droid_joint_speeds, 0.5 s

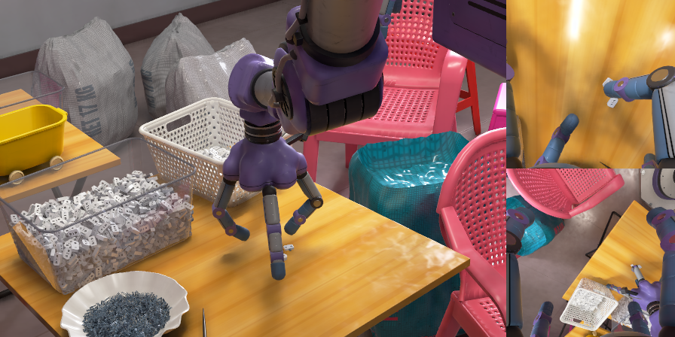R joints 38 -8 79 103 159 15, 663 -190 350, 0 0 -100, -12 99 0, 195, tips 0 -110 179, 109 0 179, 0 109 179, -109 0 179. L joints 33 -10 40 146 86 -121, 638 135 35, 1 0 -100, -25 -97 -1, 58, tips 0 38 169, 142 0 161, 0 -40 172, -146 0 157. Camera -462 531 759, 84 -29 -46, -35 -94 -5

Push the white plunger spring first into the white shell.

[0.00, 0.00, 0.00, 0.00, 0.00, 0.00, 0.00, 0.000, 0.000, 0.000, 0.000, 0.000, 0.000, 0.000, 0.000, 0.000, 0.000, 0.000, 0.000, -0.06, -0.06, 0.08, -0.06, 0.03, 0.28, 0.83, 0.000, -0.015, -0.005, 0.000, 0.000, 0.000, 0.000, 0.021, -0.006, 0.000, 0.000, 0.000]
